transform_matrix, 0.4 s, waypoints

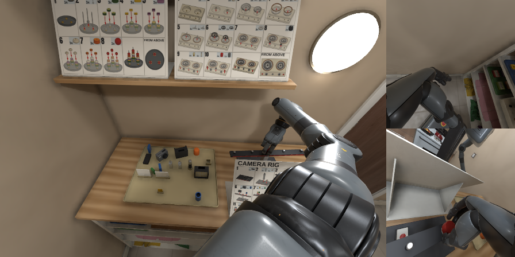R 238 -676 1058, 2 1 -100, -5 100 1, 34, tips 17 21 123, 26 71 125, 6 73 124, -13 40 66. L 246 303 725, 26 -76 -60, -49 -64 59, 96, tips 17 13 122, 29 -106 123, 6 -107 125, -18 -107 121. Base. Head -40 42. Camera 115 -54 1654, 57 -48 -67, -64 -77 0
right matrix: -0.999 -0.052 0.016 0.238 -0.051 0.999 0.013 -0.676 -0.017 0.012 -1.000 1.058; gripper: 0.034; thumb: 0.017 0.021 0.123; index: 0.026 0.071 0.125; middle: 0.006 0.073 0.124; ring: -0.013 0.040 0.066
left matrix: 0.830 -0.494 0.260 0.246 -0.142 -0.637 -0.757 0.303 0.539 0.592 -0.599 0.725; gripper: 0.096; thumb: 0.017 0.013 0.122; index: 0.029 -0.106 0.123; middle: 0.006 -0.107 0.125; ring: -0.018 -0.107 0.121
base: 0.000 0.000 0.000
head: -0.697 0.732

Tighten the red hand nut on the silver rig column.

right matrix: -0.988 -0.156 0.002 0.237 -0.156 0.988 0.013 -0.676 -0.004 0.013 -1.000 1.059; gripper: 0.009; thumb: 0.018 0.036 0.121; index: 0.025 0.063 0.124; middle: 0.006 0.065 0.122; ring: -0.013 0.040 0.062
left matrix: 0.830 -0.496 0.257 0.245 -0.145 -0.635 -0.758 0.303 0.539 0.592 -0.599 0.725
